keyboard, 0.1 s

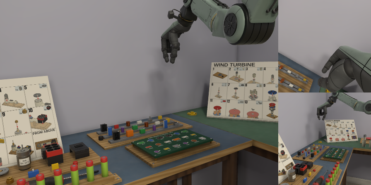R 130 48 1076, -5 100 6, -44 -7 89, 7, tips 20 38 149, 21 75 150, 8 53 89, -13 48 80. Base. Camera 1104, -1 18 98, 100 4 0

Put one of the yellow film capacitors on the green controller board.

> a2 w4 e1
